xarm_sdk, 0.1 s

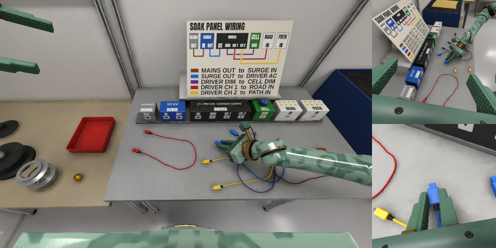R 432 -148 29, 53 52 -67, 70 -72 1, 17. L 421 287 432, 23 -89 -39, -96 -16 -22, 110. Base. Head 0 52. Camera 123 0 564, 62 0 -79, 0 -100 0
right.set_servo_cartesian([432.4, -148.2, 29.3, 179.5, -47.9, 44.7])
right.set_gripper_position(131)
left.set_servo_cartesian([421.5, 286.9, 431.7, -151.2, -63.4, -107.0])
left.set_gripper_position(850)
base.move(0.0, 0.0, 0.0)
head.move(0.0, 52.0)

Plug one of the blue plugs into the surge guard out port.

right.set_servo_cartesian([440.3, -122.7, 58.9, 178.9, -47.5, 41.1])
right.set_gripper_position(0)
left.set_servo_cartesian([421.5, 287.0, 431.8, -151.1, -63.4, -107.0])
base.move(0.1, 0.0, 0.0)
